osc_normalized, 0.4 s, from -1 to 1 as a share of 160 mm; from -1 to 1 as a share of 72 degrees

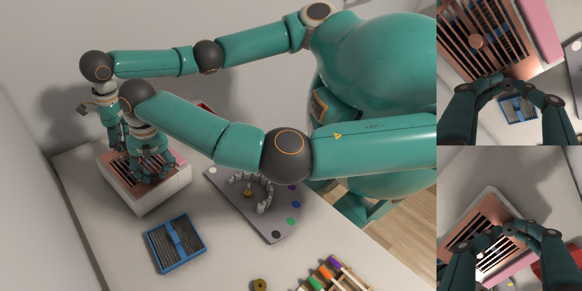R 664 -191 100, 0 0 -100, -24 -97 0, 18, tips 0 -19 145, 12 15 146, -12 16 146. L 592 -48 99, 0 0 -100, -99 17 0, 19, tips 0 18 145, 12 -18 146, -12 -18 146. Base. Camera 589 418 629, -24 -68 -69, -95 32 2

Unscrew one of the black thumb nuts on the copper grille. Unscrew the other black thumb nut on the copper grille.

[-0.004, 0.000, -0.003, -0.001, 0.000, 0.485, 0.96, 0.000, 0.000, 0.000, 0.000, 0.000, 0.000, 0.000, 0.000, 0.000, -0.001, -0.008, -0.003, 0.001, -0.001, 0.486, 0.94, 0.000, 0.000, 0.000, 0.000, 0.000, 0.000, 0.000, 0.000, 0.000, 0.000, 0.000, 0.000]
